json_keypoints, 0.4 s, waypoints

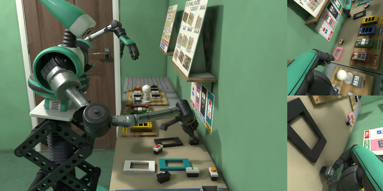R 624 -224 31, 49 8 -87, -14 99 1, 9, tips 15 29 124, 16 61 125, 6 44 68, -10 40 60, -21 40 54. L 320 369 303, 2 0 -100, -71 70 -1, 96, tips 15 12 123, 21 -106 124, 4 -106 125, -13 -107 122, -28 -104 102. Base. Camera 369 -1270 546, 3 96 -29, 100 -3 0
{"right": {"points": [564.5, -233.8, 135.1, 625.7, -238.7, 31.0, 621.7, -210.1, 31.3], "thumb": [15.1, 28.8, 124.1], "index": [16.2, 61.3, 125.2], "middle": [6.3, 44.0, 67.8], "ring": [-9.6, 40.0, 59.6], "little": [-21.2, 39.8, 54.3]}, "left": {"points": [317.8, 368.4, 422.5, 278.9, 409.7, 301.9, 361.4, 328.2, 303.2], "thumb": [15.0, 12.0, 123.1], "index": [21.1, -105.7, 124.2], "middle": [4.0, -106.2, 125.3], "ring": [-12.5, -106.9, 121.5], "little": [-28.1, -104.4, 102.2]}, "base": [0.0, 0.0, 0.000]}

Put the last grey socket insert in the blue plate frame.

{"right": {"points": [563.0, -230.6, 149.5, 623.0, -232.0, 45.1, 620.4, -212.1, 45.3], "thumb": [16.8, 40.2, 121.4], "index": [17.3, 51.5, 121.9], "middle": [6.3, 44.0, 63.3], "ring": [-10.5, 41.2, 56.4], "little": [-21.4, 41.3, 51.2]}, "left": {"points": [317.8, 367.5, 422.2, 278.2, 409.2, 302.0, 361.7, 328.6, 302.5]}, "base": [0.2, 0.1, 0.000]}
